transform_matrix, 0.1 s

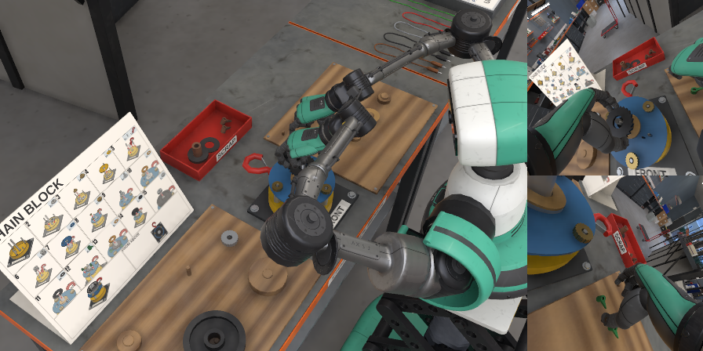R 512 -106 938, 12 -17 -98, 84 54 1, 42, tips 15 7 124, 15 86 125, 6 43 74, -10 40 66, -21 39 59. L 431 66 1034, 1 0 -100, -95 -32 -1, 59, tips 15 -8 124, 24 -82 125, 7 -82 125, -10 -43 56, -22 -42 51. Base. Camera 23 837 2048, 35 -53 -77, -83 -56 0
right matrix: -0.523 0.844 0.118 0.512 0.827 0.536 -0.168 -0.106 -0.205 0.010 -0.979 0.938; gripper: 0.042; thumb: 0.015 0.007 0.124; index: 0.015 0.086 0.125; middle: 0.006 0.043 0.074; ring: -0.010 0.040 0.066; little: -0.021 0.039 0.059
left matrix: 0.317 -0.948 0.008 0.431 -0.948 -0.317 -0.001 0.066 0.004 -0.007 -1.000 1.034; gripper: 0.059; thumb: 0.015 -0.008 0.124; index: 0.024 -0.082 0.125; middle: 0.007 -0.082 0.125; ring: -0.010 -0.043 0.056; little: -0.022 -0.042 0.051
base: 0.000 0.000 0.000

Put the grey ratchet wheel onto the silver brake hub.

right gripper: 0.037; thumb: 0.015 0.013 0.124; index: 0.015 0.080 0.125
left matrix: 0.317 -0.948 0.003 0.431 -0.948 -0.317 0.006 0.065 -0.005 -0.005 -1.000 1.033; gripper: 0.044; thumb: 0.016 -0.031 0.121; index: 0.023 -0.071 0.124; middle: 0.006 -0.071 0.123; little: -0.022 -0.042 0.050
